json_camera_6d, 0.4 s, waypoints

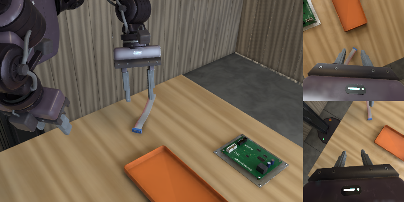R -193 48 637, 12 47 88, 96 16 -21, 46. L -30 -14 809, 6 98 21, -98 9 -15, 46. Camera 570, 0 -81 -58
{"right": {"position": [-0.193, 0.048, 0.637], "rotation": [0.237, -0.870, 0.433, 0.965, 0.158, -0.211], "gripper": 0.046}, "left": {"position": [-0.030, -0.014, 0.809], "rotation": [0.168, 0.197, -0.966, -0.984, 0.094, -0.152], "gripper": 0.046}}

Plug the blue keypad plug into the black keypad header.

{"right": {"position": [-0.192, 0.048, 0.637], "rotation": [0.238, -0.869, 0.434, 0.965, 0.158, -0.211], "gripper": 0.046}, "left": {"position": [-0.040, 0.027, 0.812], "rotation": [-0.188, 0.152, -0.970, -0.977, -0.127, 0.169], "gripper": 0.046}}
